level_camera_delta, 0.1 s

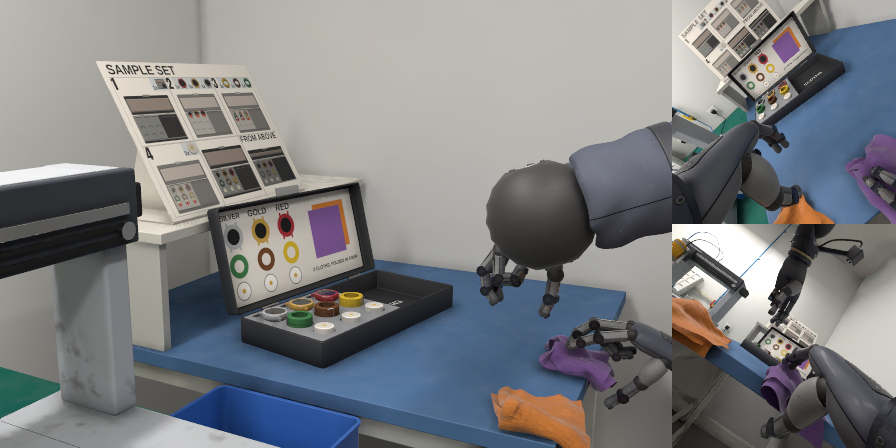R 385 428 986, -77 57 27, -54 -82 19, 88, tips 15 -5 125, 24 99 125, 6 98 125, -10 40 66, -22 39 60. L 259 307 951, -7 100 5, 79 9 -61, 57, tips 15 -11 124, 24 -82 125, 7 -82 125, -10 -40 66, -22 -39 59. Base. Camera 432, 0 20 98, 100 0 0

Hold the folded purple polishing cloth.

R488498506500500500503t500499500i500501500m500502500r500500500l500500500 L500500500500500500501t500500500i500500500m500500500r500500500l500500500 B500500500
